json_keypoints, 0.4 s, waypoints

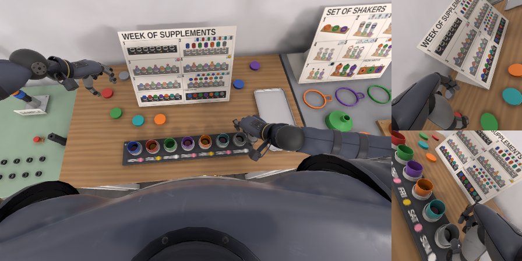R 307 -211 55, 0 0 -100, 87 49 0, 22, tips 17 21 106, 17 73 108, 7 44 74, -10 41 66, -22 39 60. L 520 300 153, 0 0 -100, -77 64 0, 58, tips 15 -10 124, 24 -83 126, 6 -83 125, -10 -40 66, -21 -39 60. Base. Head -6 69. Camera 106 -6 674, 36 -4 -93, -10 -100 0
{"right": {"points": [306.7, -211.5, 174.8, 288.4, -221.6, 54.8, 324.9, -201.3, 54.8], "thumb": [16.7, 21.4, 106.0], "index": [16.6, 72.8, 107.5], "middle": [6.7, 43.7, 73.9], "ring": [-9.8, 40.7, 65.9], "little": [-21.7, 39.2, 59.7]}, "left": {"points": [520.1, 300.4, 272.7, 490.1, 325.3, 152.7, 549.8, 275.1, 152.6], "thumb": [14.8, -10.1, 124.5], "index": [23.8, -83.3, 125.6], "middle": [6.1, -83.0, 125.4], "ring": [-10.2, -40.2, 65.9], "little": [-21.5, -39.5, 59.7]}, "base": [0.0, 0.0, 0.000], "head": [-0.098, 1.200]}

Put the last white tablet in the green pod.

{"right": {"points": [436.1, -262.4, 193.6, 415.7, -269.1, 73.6, 455.7, -255.5, 73.5], "thumb": [16.6, 21.4, 106.0], "index": [16.4, 73.4, 107.9], "middle": [6.7, 43.7, 74.0], "ring": [-9.8, 40.7, 65.5], "little": [-21.6, 39.2, 59.8]}, "left": {"points": [520.3, 300.7, 272.5, 490.2, 325.6, 152.6, 549.9, 275.4, 152.5], "thumb": [15.0, -9.7, 124.4], "index": [23.8, -83.5, 125.6], "middle": [6.0, -83.2, 125.4], "ring": [-10.3, -40.1, 65.8], "little": [-20.9, -39.5, 59.0]}, "head": [-0.098, 1.199]}
